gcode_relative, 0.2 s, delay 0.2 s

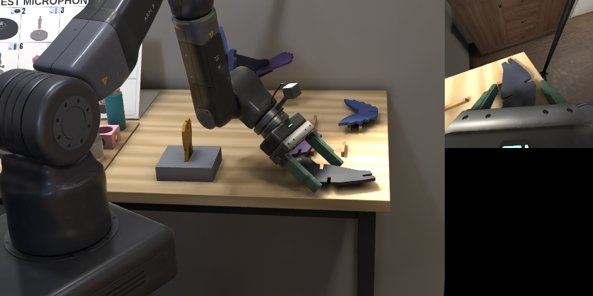R 561 -118 18, 14 -77 -62, -98 -18 0, 92. Base. Camera -458 -811 633, 67 62 -41, 66 -75 -6

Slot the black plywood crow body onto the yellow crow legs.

G91 G1 X0.0 Y0.0 Z0.0 A0.0 B0.0 C0.0 S57.3
